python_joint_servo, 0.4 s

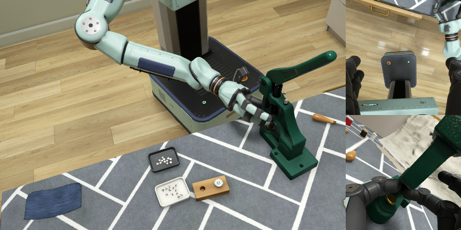R joints 74 92 55 107 -43 -44 4, 730 -304 74, 98 19 -2, 17 -78 61, 33, tips 0 -14 159, 15 73 174, -15 9 160. L joints -45 38 -8 81 -37 88 107, 526 -86 381, 0 0 -100, 0 -100 0, 152, tips 0 92 177, 15 -91 178, -15 -91 178. Torso joints 518. Camera 1074 -783 811, -56 28 -78, 57 82 -11
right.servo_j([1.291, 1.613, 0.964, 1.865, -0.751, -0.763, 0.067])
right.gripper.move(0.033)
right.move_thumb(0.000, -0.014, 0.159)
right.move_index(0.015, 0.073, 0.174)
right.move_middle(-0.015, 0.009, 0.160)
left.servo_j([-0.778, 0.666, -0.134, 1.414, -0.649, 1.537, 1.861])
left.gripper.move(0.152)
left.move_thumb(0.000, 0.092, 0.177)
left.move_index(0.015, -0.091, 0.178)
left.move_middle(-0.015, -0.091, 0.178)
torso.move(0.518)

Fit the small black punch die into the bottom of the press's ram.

right.servo_j([1.294, 1.604, 0.961, 1.846, -0.813, -0.711, 0.108])
right.gripper.move(0.018)
right.move_thumb(0.000, -0.011, 0.157)
right.move_middle(-0.015, 0.006, 0.159)
left.servo_j([-0.778, 0.666, -0.134, 1.413, -0.649, 1.537, 1.861])
